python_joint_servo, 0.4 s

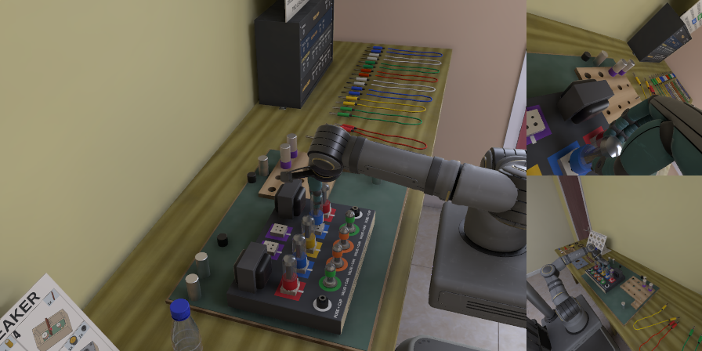R joints -96 67 -100 98 32 79 65, 427 148 137, 0 0 -100, 36 -93 0, 21, tips 13 22 105, 18 55 106, 4 54 106. Torso joints 460. Base. Camera 194 988 781, 32 -77 -55, -94 -35 -5
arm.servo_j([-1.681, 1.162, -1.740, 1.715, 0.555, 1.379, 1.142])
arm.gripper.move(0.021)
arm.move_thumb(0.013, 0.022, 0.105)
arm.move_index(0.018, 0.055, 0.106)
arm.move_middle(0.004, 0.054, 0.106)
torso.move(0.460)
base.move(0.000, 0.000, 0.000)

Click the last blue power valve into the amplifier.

arm.servo_j([-1.686, 1.177, -1.715, 1.740, 0.571, 1.352, 1.153])
arm.gripper.move(0.006)
arm.move_thumb(0.014, 0.033, 0.102)
arm.move_index(0.017, 0.047, 0.103)
arm.move_middle(0.004, 0.050, 0.104)
